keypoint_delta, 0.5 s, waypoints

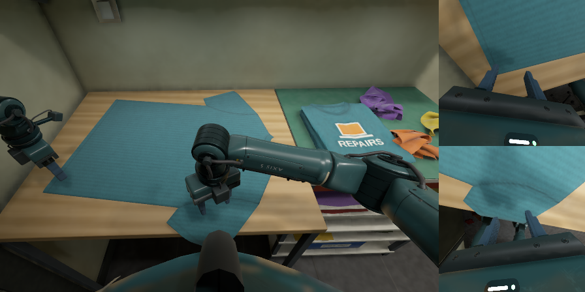R -12 483 268, 1 100 0, 89 -1 46, 55. L -462 483 372, 0 100 1, 81 0 -59, 55. Base. Head 0 46. Camera 1362, 0 72 70, 100 0 0

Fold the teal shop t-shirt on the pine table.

R477525482501500528500499476 L483526496506499524494499477 B500500500 E500501
